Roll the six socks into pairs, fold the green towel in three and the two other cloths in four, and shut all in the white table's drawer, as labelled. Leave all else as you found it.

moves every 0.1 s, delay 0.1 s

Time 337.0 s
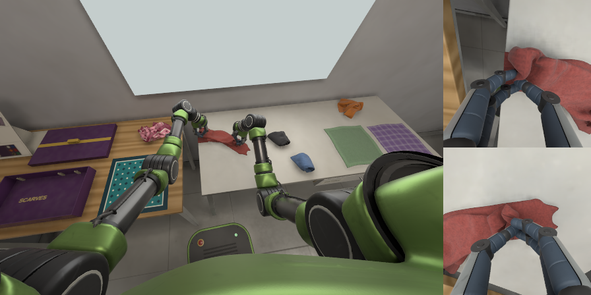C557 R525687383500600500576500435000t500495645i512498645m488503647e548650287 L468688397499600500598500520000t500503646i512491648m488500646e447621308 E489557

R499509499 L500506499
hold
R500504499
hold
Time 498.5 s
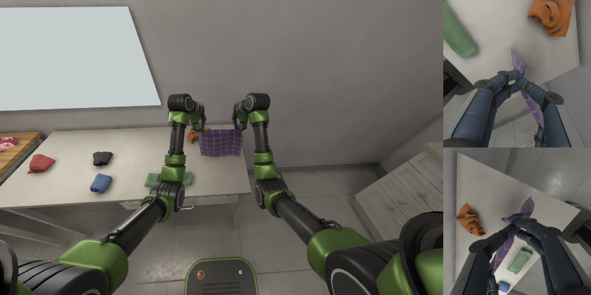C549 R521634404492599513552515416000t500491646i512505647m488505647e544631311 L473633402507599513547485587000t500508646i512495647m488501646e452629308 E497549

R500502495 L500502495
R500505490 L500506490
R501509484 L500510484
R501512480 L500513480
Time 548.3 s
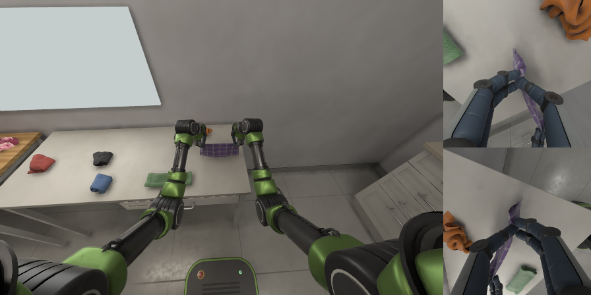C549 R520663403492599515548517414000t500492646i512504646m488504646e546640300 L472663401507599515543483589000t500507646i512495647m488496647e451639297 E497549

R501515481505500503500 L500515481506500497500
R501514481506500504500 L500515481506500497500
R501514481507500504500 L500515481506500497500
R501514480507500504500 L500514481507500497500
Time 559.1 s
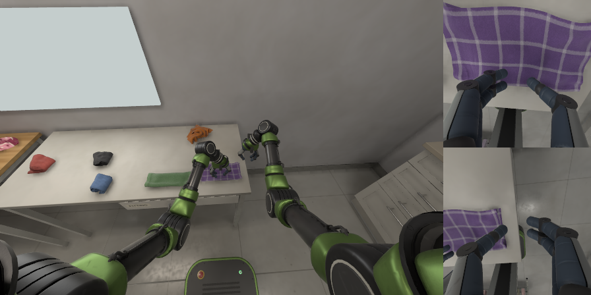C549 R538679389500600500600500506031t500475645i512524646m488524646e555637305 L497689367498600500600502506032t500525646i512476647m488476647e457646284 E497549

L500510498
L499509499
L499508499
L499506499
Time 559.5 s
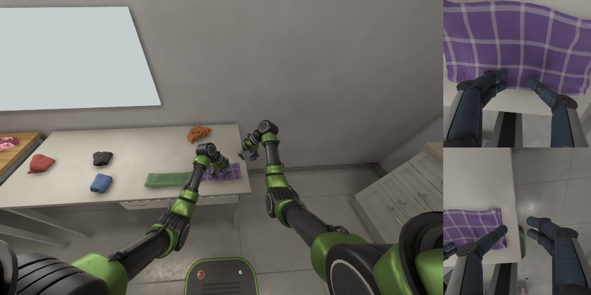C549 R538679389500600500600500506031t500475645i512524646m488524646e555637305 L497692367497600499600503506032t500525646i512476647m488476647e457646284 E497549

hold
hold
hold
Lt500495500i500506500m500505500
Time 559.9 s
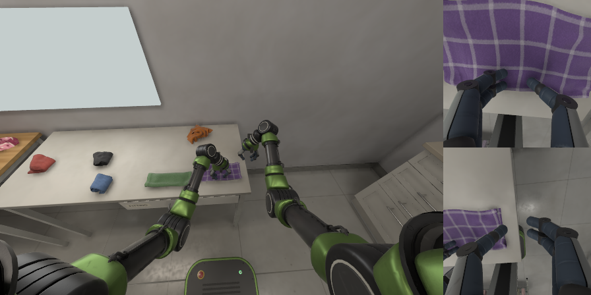C549 R538679389500600500600500506031t500475645i512524646m488524646e555637305 L497694367497600500600503506032t500525646i512476647m488476647e457646284 E497549

hold
Lt500495500i500506500m500505500
L499501499t500495500i500506500m500505500
Lt500495500i500506500m500505500
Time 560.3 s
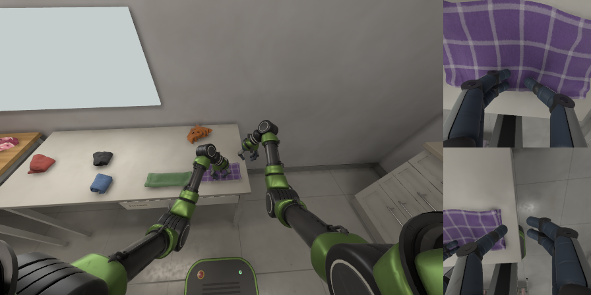C549 R538679389500600500600500506031t500475645i512524646m488524646e555637305 L497694367497600500600503506022t500520645i512482647m488481647e457646284 E497549

Lt500495500i500506500m500505500
Lt500495500i500506500m500506500
Lt500495500i500506499m500506499
Lt500495500i500506499m500507499
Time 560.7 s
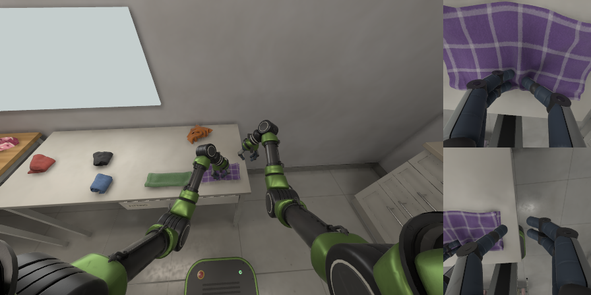C549 R538679389500600500600500506031t500475645i512524646m488524646e555637305 L497694367497600500600503506011t500515646i512489647m488485647e457646284 E497549

Lt500495500i500506500m500507500
Lt500495500i500505500m500506500
Lt500494500i500505500m500507499
Lt500499500i500506500m500508499
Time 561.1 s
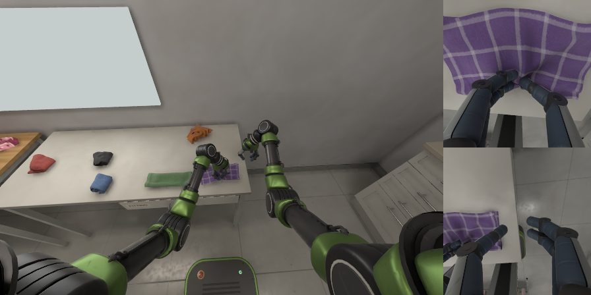C549 R538679389500600500600500506031t500475645i512524646m488524646e555637305 L497694368497600500600503506003t500512646i512494647m488489648e457646284 E497549

Lt500500499i500506499m500509498
Lt500494498i500503499m500506498
Lt500490496i500505497m500507496
Lt500487496i500506497m500509496
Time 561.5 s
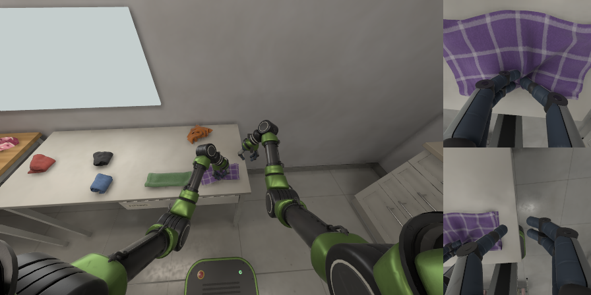C549 R538679389500600500600500506031t500475645i512524646m488524646e555637305 L497694368497600500600503506001t500512646i512497647m488491648e457646284 E497549

Lm500507497
Lt500492497i500506497
hold
hold
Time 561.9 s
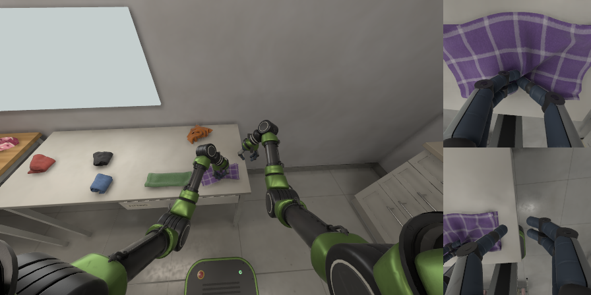C549 R538679389500600500600500506031t500475645i512524646m488524646e555637305 L497694367497600500600503506000t500508645i512496647m488496646e457646284 E497549

Lt500492497
hold
R498499499 L499501499501500500500t500491496i500508497m500505498
R494499499 L499499498504500499500t500488494i500510495m500507496
R488500499500499499500 L499498498509500498500i500511495m500508496
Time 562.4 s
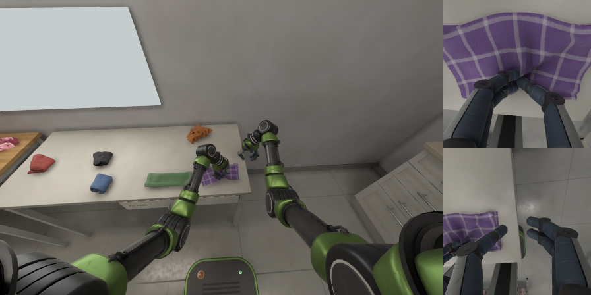C549 R538679389500600500600500506031t500475645i512524646m488524646e555637305 L497694367497600500600503506000t500507645i512496647m488496646e457646284 E497549

R481500499 L499497497514500498500
R476500499501499498500 L499496496518500498500
R474500498501499498500 L499496496519500499500m500505498
R473501498 L500496496520500500500
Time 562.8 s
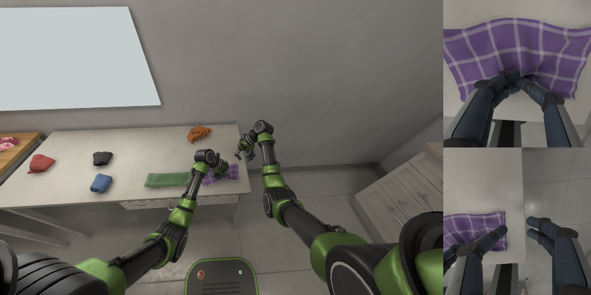C549 R532679389501600500600499507031t500475645i512524646m488524646e553637305 L497693367499599516600500506000t500507645i512496647m488499644e455650277 E497549

R473502498500499499500 L500497496520500500500
R473502499 L500498496521500500500
R473502498 L500498496521500500500
R473502498 L499499496521500501500
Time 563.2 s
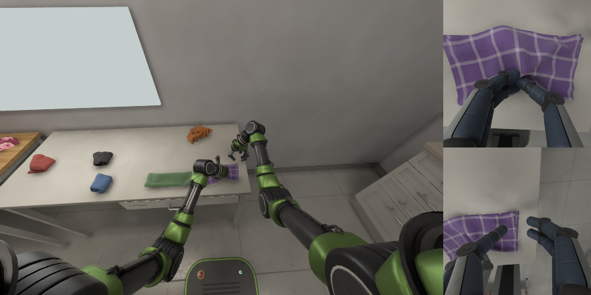C549 R522680389502600500600498508031t500475645i512524646m488524646e548637305 L497692367499591541600498506000t500507645i512496647m488499645e452655262 E497549

R473502498 L500499496521500501500
R474502498 L500500496520500501500
R474502498 L500499497516500501500
R474503498 L499500497512500501500
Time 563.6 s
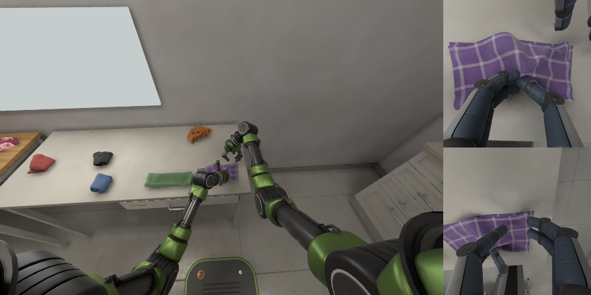C549 R515681389502600500600498508031t500475645i512524646m488524646e545636305 L497692366498581558600498506000t500507645i512496647m488499645e449657254 E497549

R473504498
R474505498
R474506497 L500499499
R475506497
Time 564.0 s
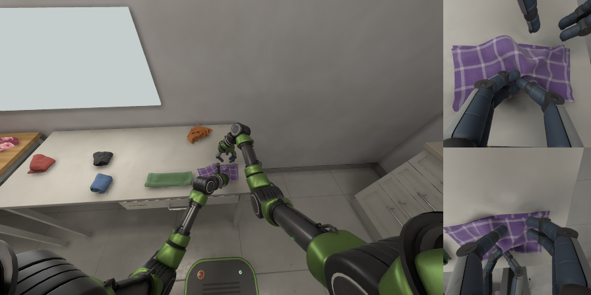C549 R506683389503600500600497508031t500475645i512524646m488524646e541635306 L497692366498577564600498506000t500507645i512496647m488499645e448657250 E497549

R476509497
R477510497
R482510497
R487508497
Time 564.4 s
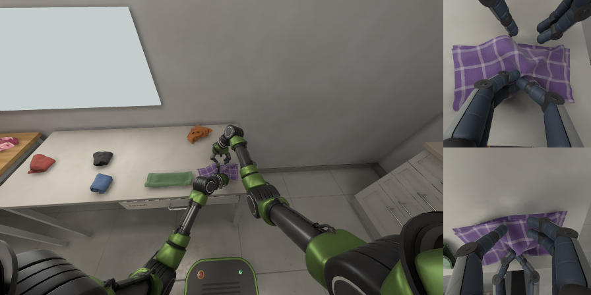C549 R498686388503600500600497508031t500475645i512524646m488524646e538635306 L497691366498577564600498506000t500507645i512496647m488499645e448657250 E497549

hold
hold
hold
hold
R499501498
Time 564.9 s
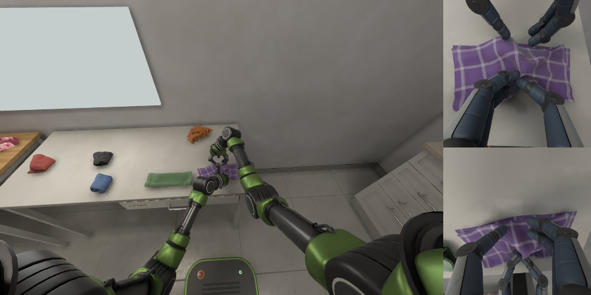C549 R496688388502600500600498508031t500475645i512524646m488524646e537634306 L497691366498577564600498506000t500507645i512496647m488499645e448657250 E497549

R498502497500499500500
R497505496500498500500
R497506495500497500500
R498508495
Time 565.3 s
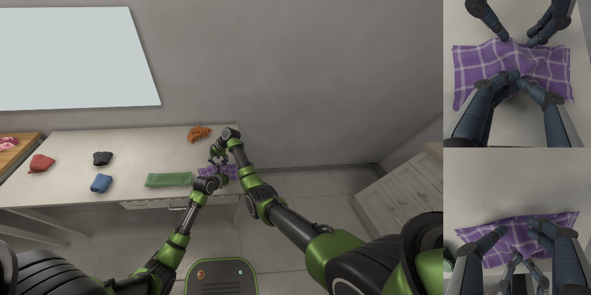C549 R495689387502600500600498509031t500475645i512524646m488524646e536635306 L497691366498577564600498506000t500507645i512496647m488499645e448657250 E497549

R498509495
R499510496
R500510497
R500508497
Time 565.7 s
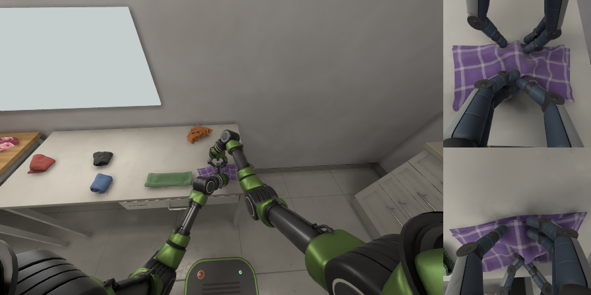C549 R494692386502600500599498511031t500475645i512524646m488524646e536635305 L497691366498577564600498506000t500507645i512496647m488499645e448657250 E497549

R500505498
R500503498
hold
hold
Rt500504500i500496500m500495500
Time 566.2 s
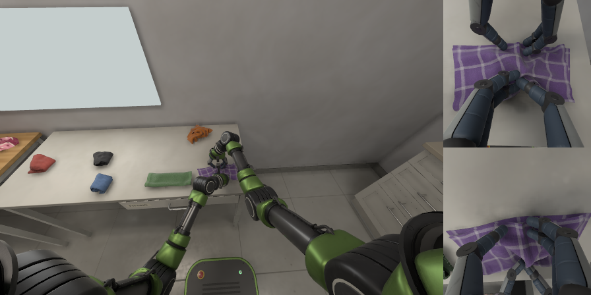C549 R494694386502600500599498511031t500476645i512524646m488524646e536635305 L497692366498577564600498506000t500507645i512496647m488499645e448657250 E497549

hold
Ri500496500
Rt500504500i500496500m500495500
Ri500496500m500495500
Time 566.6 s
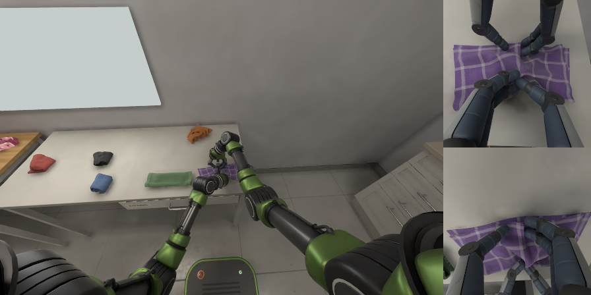C549 R494694386502600500599498511023t500479645i512520646m488519646e536635305 L497692366498577564600498506000t500507645i512496647m488499645e448657250 E497549

Rt500504500i500496500m500495500
Ri500496500m500495500
Rt500503501i500496500m500495500
R501501499t500503501i500496500m500495500
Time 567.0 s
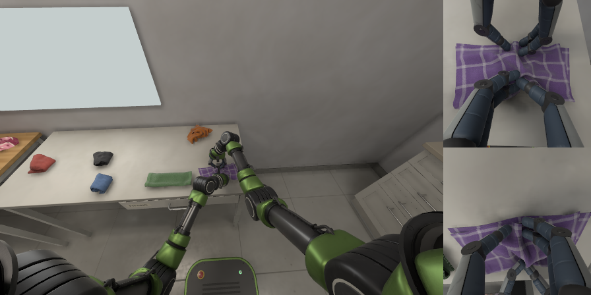C549 R494694386502600500599498511015t500483645i512516646m488514647e536635305 L497691366498577564600498506000t500507645i512496647m488499645e448657250 E497549

Rt500504500i500496500m500495500
Rt500505500i500495500m500495500
Rt500505500m500495500
Rt500505500i500495500m500494500
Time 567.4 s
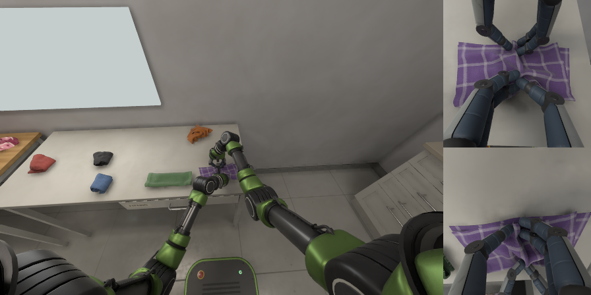C549 R494694386502600500599498511006t500487646i512511647m488509647e536635305 L497692366498577564600498506000t500507645i512496647m488499645e448657250 E497549

Rt500499500i500495500m500494500
Rt500499500i500495500m500493499
Ri500494500m500493499
Ri500494500m500494499
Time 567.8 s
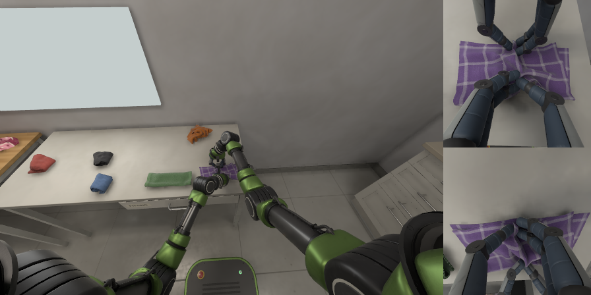C548 R494694386502600500599498511003t500486646i512507647m488506648e536635305 L497691366498577564600498506000t500507645i512496647m488499645e448657250 E497549

Ri500494500m500498499
Rt500504499i500497499m500495498
Rt500508497i500495497m500493497
Rt500509496i500495496m500491496
Rt500509497
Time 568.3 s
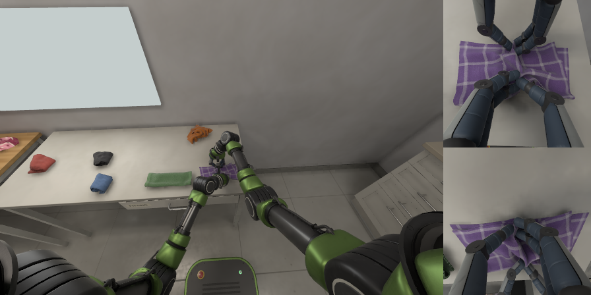C549 R494694386502600500599498511000t500488645i512502647m488503647e536635305 L497691366498577564600498506000t500506645i512496647m488499645e448657250 E497549

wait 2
R501498499500500501500t500510496i500492497m500490496 L500498499
R501494499t500512495i500491496m500488495 L500496499499500500500
R501488499500500502500 L500493499
R500484499 L500490499498500500500
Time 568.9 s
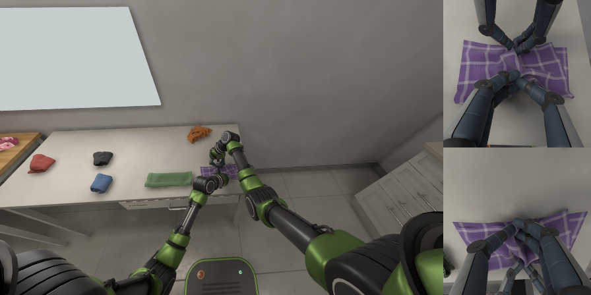C549 R495692385501600500599499511000t500490645i512502646m488502647e537636304 L497691366498577564600498506000t500507645i512496647m488499645e448657250 E497549

R500481500 L499487499
R499481500 L498485499498500500500
R499480501 L497483499
R498481500500501500500 L497483499
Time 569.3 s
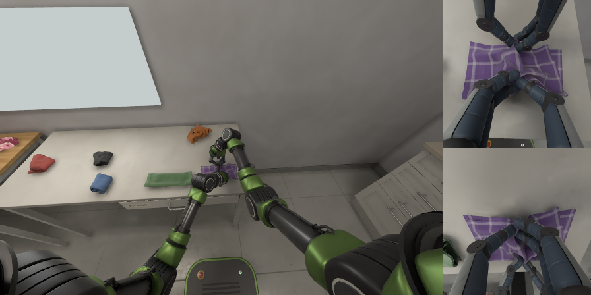C549 R494686386500600500599500511000t500490645i512502646m488502647e537635305 L497686366498578562600498506000t500507645i512496647m488499645e448657251 E497549

R497481501 L497482499499500500500
R497483500500502500500 L497482499
R497486500 L497484499
R498490500 L497489499
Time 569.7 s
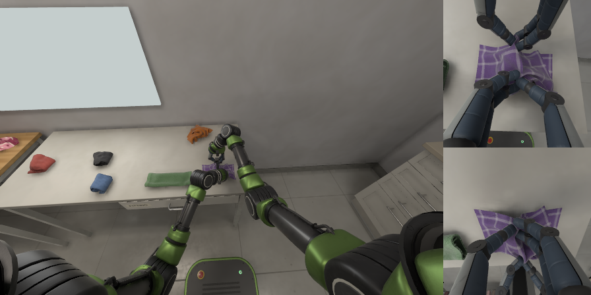C549 R493681386500600500600500509000t500490645i512502646m488502647e536635305 L496681366498579561600498505000t500507645i512496647m488499645e449657252 E497549

L498493499
hold
hold
hold
